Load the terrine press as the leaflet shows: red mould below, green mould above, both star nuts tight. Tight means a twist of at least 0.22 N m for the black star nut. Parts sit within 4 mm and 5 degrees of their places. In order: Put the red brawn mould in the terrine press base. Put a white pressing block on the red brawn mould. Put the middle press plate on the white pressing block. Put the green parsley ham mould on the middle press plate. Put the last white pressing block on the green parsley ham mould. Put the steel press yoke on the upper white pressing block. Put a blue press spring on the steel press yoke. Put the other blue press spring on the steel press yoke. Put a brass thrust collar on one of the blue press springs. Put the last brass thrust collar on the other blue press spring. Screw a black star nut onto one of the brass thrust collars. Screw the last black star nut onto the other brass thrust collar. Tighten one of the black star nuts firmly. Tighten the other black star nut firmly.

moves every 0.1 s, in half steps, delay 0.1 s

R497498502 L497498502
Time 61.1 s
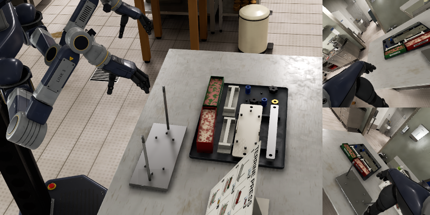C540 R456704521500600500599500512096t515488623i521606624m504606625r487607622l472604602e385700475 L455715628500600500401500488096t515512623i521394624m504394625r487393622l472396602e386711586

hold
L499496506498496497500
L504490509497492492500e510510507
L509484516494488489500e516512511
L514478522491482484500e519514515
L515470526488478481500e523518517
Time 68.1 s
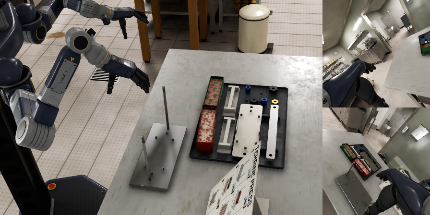C540 R456703521500600500599500512096t515488623i521606624m504606625r487607622l472604602e393707477 L452733670536592516416539463096t515512623i521394624m504394625r487393622l472396602e368708718

hold
hold
hold
hold
hold
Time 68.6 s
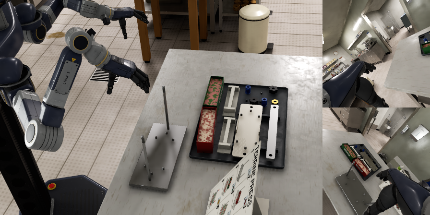C540 R456704521500600500599500512096t515488623i521606624m504606625r487607622l472604602e395709478 L452733670536592516416539463096t515512623i521394624m504394625r487393622l472396602e368708718

B501500498
B506499489
B514497477
B522494464
B528492453
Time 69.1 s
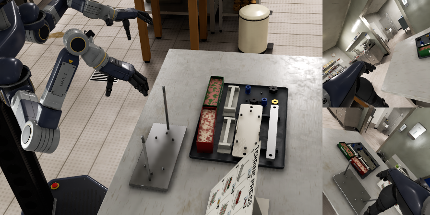C540 R456703515500600500600500507096t515488623i521606624m504606625r487607622l472604602e394709476 L459733664537592514414539467096t515512623i521394624m504394625r487393622l472396602e376708716

B533491443
B538489436
B541488430
B543488427
B543487426
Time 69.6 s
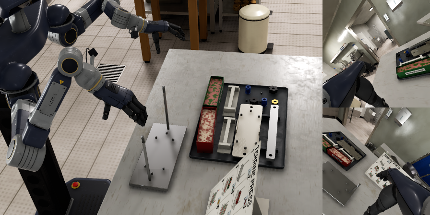C540 R455704483500600500599500484096t515488623i521606624m504606625r487607622l472604602e385709461 L493733626539592505409539488096t515512623i521394624m504394625r487393622l472396602e421708698

B542487427
B540488430
B537490436
B533491445
B527493455
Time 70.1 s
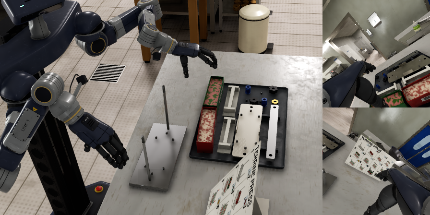C540 R444704448500600500591500458096t515488623i521606624m504606625r487607622l472604602e370709445 L519733576539592495409539513096t515512623i521394624m504394625r487393622l472396602e470708664

B520495466
B513497478
B506499490
hold
hold
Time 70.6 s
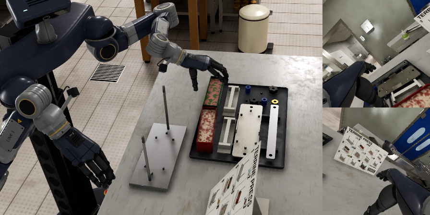C540 R438704436500600500587500450096t515488623i521606624m504606625r487607622l472604602e363709440 L524733557538592492410539521096t515512623i521394624m504394625r487393622l472396602e487708646

hold
hold
hold
hold
hold
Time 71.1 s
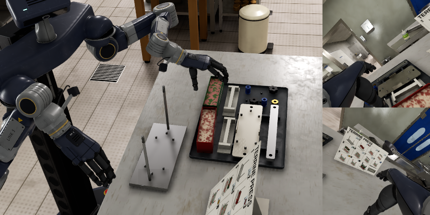C540 R438704437500600500587500450096t515488623i521606624m504606625r487607622l472604602e363709440 L525733558538592491410539521096t515512623i521394624m504394625r487393622l472396602e487708646

hold
R484490515499492496500e480496503 L495522496495500506500t500496501i500505501m500505500r500505500l500503502
R469480526497482492500e455492507 L494550489488500514500
R457470536496476488500e439492512 L492574483485502519500t500496501i500505501m500505500r500505500l500503502
R448464545495470484500e431492518 L490588480480502523500t500495501m500501500r500503500l500502501
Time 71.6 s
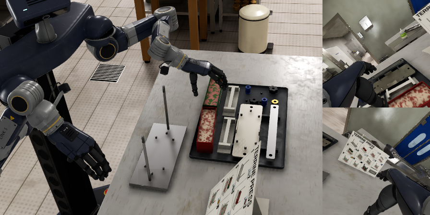C540 R434701440504600499591496458096t515488623i521606624m504606625r487607622l472604602e358708441 L524741556531594486408534519095t515508624i521399625m504398625r488398622l472398604e487712647

R444462548495468484500e429494522 L486596478478502524500t500490502i500504501m500501500
R446464549495468486500e433494524 L489592479480502523500t500497501i500501500m500501500
R455470540496474488500e458502517 L492576483483500521500t500496501i500502500m500502500
R466478528498480491500e479510509 L493558488487500515500t500504499i500498499m500501500
R482488516501488494500e494510502 L495532494492500509500
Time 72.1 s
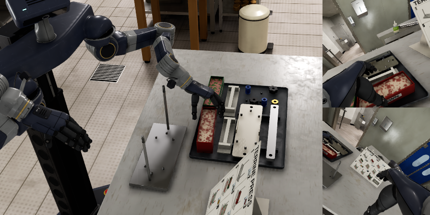C540 R421692452518598496597482484096t515488623i521606624m504606625r487607622l472604602e341707446 L520765549511594469403516516085t515501626i521403626m504401625r488400622l472400605e483731648

R493494508 L499510498
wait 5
R497498502
hold
hold
hold
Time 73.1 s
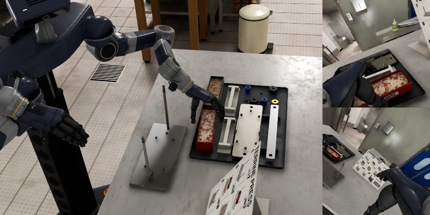C540 R420691453520598498597480487096t515488623i521606624m504606625r487607622l472604602e340708446 L520768548508594466402514516090t515505625i521401625m504401625r488400622l472400605e482735648

Lt500496500i500506500m500505500r500505500l500501501
L497502502
L498518504500502500500t500497500i500506500m500505500r500505500l500502501
L500534503t500497499i500506500m500505500r500505500l500505502
L500538503t500497499i500506500m500505500r500505500l500505502
L498536504t500496500i500506500m500505500r500505500l500505502e490516503
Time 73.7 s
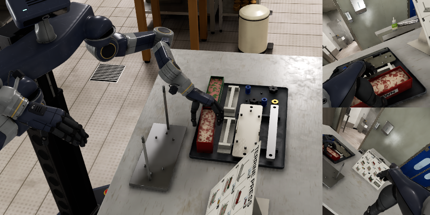C540 R420691453520598498597480487096t515488623i521606624m504606625r487607622l472604602e340708446 L520773549508594467402514517075t515500624i521410625m504408625r488408622l472406608e480737649

L498522504t500494500i500506500m500505500r500505500l500506501
Lt500494500i500506500m500505500r500505500l500504500
Lt500495500i500506500m500505500r500505500l500498499
Lt500495500i500505500m500505500r500505500l499496499
Lt500495500i500505500m500505500r500505500
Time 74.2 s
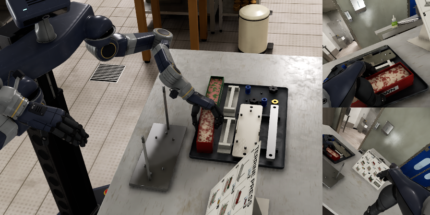C540 R420691453520598498597480487096t515488623i521606624m504606625r487607622l472604602e340708446 L520777549508594467403515517060t515492624i521420625m504416625r488416622l474413610e479739649

L497500500t500499500i500500501m500505500r500505500
Lm500505500r500505500
Lt500498500i500501500m499500500r500505500
Lt501484499i500509499m500503499r500501500
Lt502469495i500515497m500506498r500503500l500501500
Lt503461491i500520496m501510498r500505499
Ll500502501
Lt503462491i499522496m500512498l500503501
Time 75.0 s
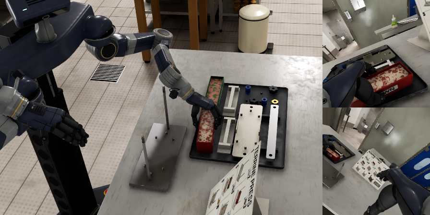C540 R420691453520598498597480487096t515488623i521606624m504606625r487607622l472604602e340708446 L520777549508594467402514517053t515488624i521420625m504421625r488421622l473411609e479739649

Lt503462490l500502501
L498494501
L498476501
L498448501l500499500
L497420502e520454497
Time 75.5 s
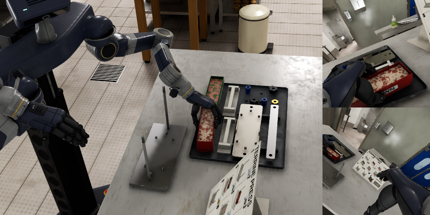C540 R420691453520598498597480487096t515488623i521606624m504606625r487607622l472604602e340708446 L520774549508594467402514517052t515488624i520421626m503421625r487421621l473413610e479739649

L496398501e526440495
L488400484500502500500e533444477
L476418463e540454457
L465450438500502500500e546466432
L456476420500502500500e548478418
